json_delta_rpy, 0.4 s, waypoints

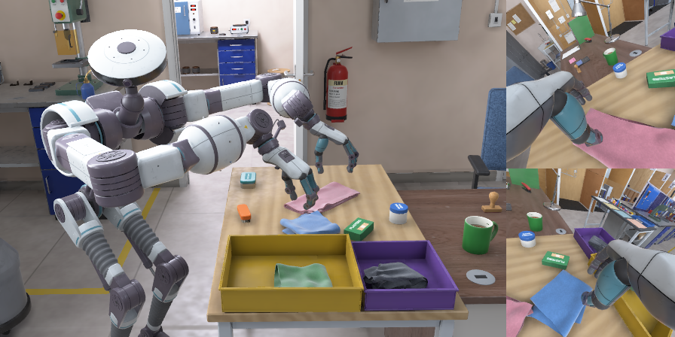R 747 149 134, 7 21 -98, 99 -16 3, 46, tips 21 25 153, 30 91 154, 6 91 154. L 675 449 117, 11 -4 -99, -81 -58 -7, 79, tips 21 -8 153, 30 -108 155, 6 -108 154. Base. Camera 1523 -931 757, -62 69 -37, 75 66 -3

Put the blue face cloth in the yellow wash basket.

{"right": {"position": {"x": -0.5, "y": -30.8, "z": 3.7}, "rotation": {"roll": 1.4, "pitch": 3.5, "yaw": -4.4}, "thumb": {"thumb_x": 0.2, "thumb_y": -0.3, "thumb_z": -0.1}, "index": {"index_x": 0.8, "index_y": -0.1, "index_z": 0.0}, "middle": {"middle_x": 0.0, "middle_y": -0.6, "middle_z": 0.3}}, "left": {"position": {"x": -21.2, "y": -18.7, "z": -9.9}, "rotation": {"roll": -0.4, "pitch": 2.4, "yaw": 26.2}, "thumb": {"thumb_x": 0.1, "thumb_y": 0.3, "thumb_z": 0.0}, "index": {"index_x": 0.0, "index_y": 0.6, "index_z": 0.0}, "middle": {"middle_x": 0.0, "middle_y": -0.2, "middle_z": 0.0}}, "base": {"forward": 0.0, "left": -0.1, "turn_left": 0.0}}
